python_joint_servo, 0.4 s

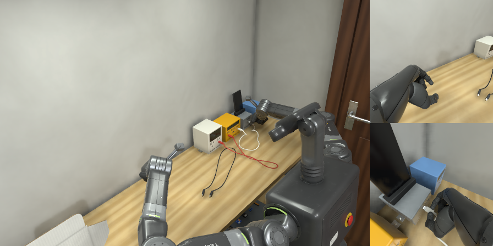R joints 84 60 -79 65 52 -62 104, 645 -560 30, 45 19 -88, 18 -98 -12, 1, tips 18 34 107, 18 56 109, 6 45 62, -10 43 56, -22 42 51. L joints 144 67 -119 117 92 -53 58, 491 227 233, 8 -37 -93, -100 1 -9, 14, tips 15 -27 124, 15 -68 125, 6 -43 74, -10 -40 66, -22 -39 60. Torso joints 209. Base. Camera -257 757 1012, 64 -57 -52, -70 -71 -7
right.servo_j([1.462, 1.046, -1.373, 1.127, 0.902, -1.077, 1.816])
right.gripper.move(0.001)
right.move_thumb(0.018, 0.034, 0.107)
right.move_index(0.018, 0.056, 0.109)
right.move_middle(0.006, 0.045, 0.062)
right.move_ring(-0.010, 0.043, 0.056)
right.move_little(-0.022, 0.042, 0.051)
left.servo_j([2.513, 1.174, -2.076, 2.038, 1.608, -0.923, 1.008])
left.gripper.move(0.014)
left.move_thumb(0.015, -0.027, 0.124)
left.move_index(0.015, -0.068, 0.125)
left.move_middle(0.006, -0.043, 0.074)
left.move_ring(-0.010, -0.040, 0.066)
left.move_little(-0.022, -0.039, 0.060)
torso.move(0.209)
base.move(0.000, 0.000, 0.000)

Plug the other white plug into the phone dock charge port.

right.servo_j([1.468, 1.038, -1.417, 1.196, 0.730, -1.139, 1.884])
right.gripper.move(0.000)
right.move_thumb(0.022, 0.049, 0.097)
right.move_index(0.020, 0.046, 0.103)
right.move_middle(0.006, 0.045, 0.063)
right.move_ring(-0.011, 0.042, 0.056)
right.move_little(-0.021, 0.041, 0.051)
left.move_thumb(0.015, -0.026, 0.124)
left.move_index(0.014, -0.068, 0.125)
left.move_little(-0.021, -0.039, 0.059)
